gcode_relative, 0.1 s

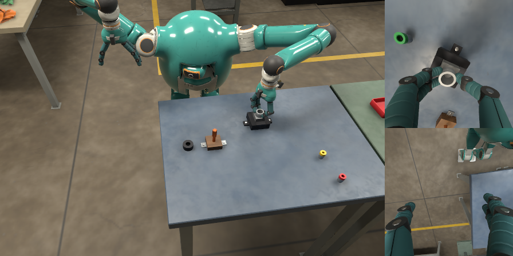R 305 -317 252, 0 0 -100, 0 100 0, 126, tips 0 -75 146, 12 74 147, -12 74 147. L 434 242 69, 0 -2 -100, 89 46 -1, 23, tips 0 19 145, 12 -20 146, -12 -21 147. Base. Camera 1249 -85 912, -66 3 -75, 5 100 0

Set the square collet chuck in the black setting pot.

T2 G91 G1 X-0.2 Y0.1 Z-0.8 A0.0 B0.0 C0.0 S8.1
T2 M100 (thumb) 0.0 2.0 0.9
T2 M100 (index) 0.0 -1.1 0.4
T2 M100 (middle) 0.0 -1.7 0.6
